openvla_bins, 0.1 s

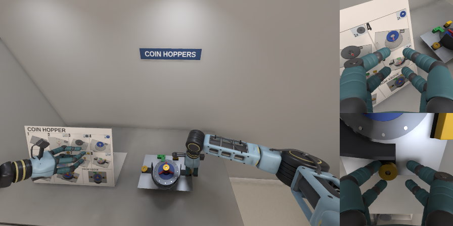R 102 282 605, 0 78 62, 5 -62 78, 38, tips 18 -31 132, 19 23 131, -19 23 131, -19 -25 131. L -370 172 481, 46 2 89, 83 35 -44, 18, tips 18 17 130, 19 -17 131, -19 -17 131, -19 17 131. Base. Camera 665, 0 -78 -63

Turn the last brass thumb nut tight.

136 134 121 128 128 128 70 128 130 127 128 128 128 128 128 128 128 128 128 127 128 128 128 128 128 42 128 128 128 128 128 128 128 128 128 128 128 128 128 128 128
